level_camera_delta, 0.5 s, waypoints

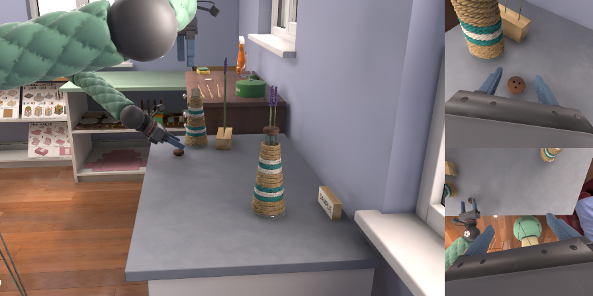R -105 161 1230, 0 100 0, 31 0 -95, 110. L -167 524 1553, 77 57 28, 33 0 -94, 67. Base. Camera 574, 0 33 94, 100 0 0

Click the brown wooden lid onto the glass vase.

R500500500 L501532499 B500500500
